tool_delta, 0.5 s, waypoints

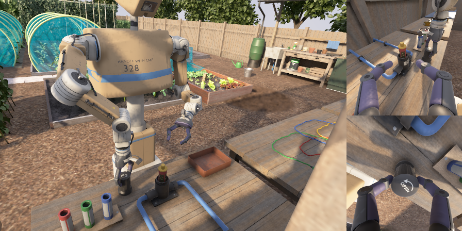R -179 658 676, 0 100 0, -37 0 -93, 49, tips 0 -32 145, 0 34 146. L 41 524 805, -37 35 -86, -92 1 39, 52, tips 0 35 146, 0 -34 147. Base. Camera 730, 3 44 90, 100 -6 0

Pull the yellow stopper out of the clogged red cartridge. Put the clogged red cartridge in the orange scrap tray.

R500500501500500500516t500491501i500506501 L500500500500500500501t500500500i500500500 B500500500
